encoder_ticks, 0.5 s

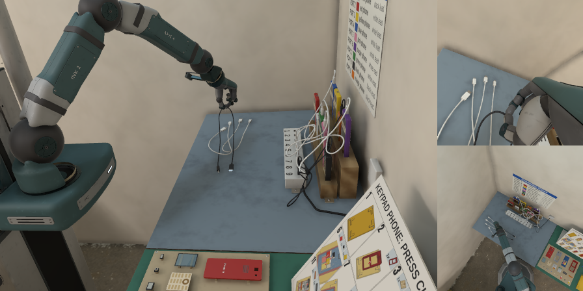R joints -53 37 92 13 0, 437 527 130, 0 1 -100, 60 80 1, 0, tips 18 37 106, 20 49 107, 6 45 63. Torso joints 624. Base. Camera 611 -655 606, -17 87 -46, 99 13 -11
1444,2472,3099,2196,2050,0,18,37,106,20,49,107,6,45,63,624,0,0,2048

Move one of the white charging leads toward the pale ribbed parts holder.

1474,2363,3078,2328,2048,0,19,42,104,21,43,103,6,45,63,624,0,0,2048
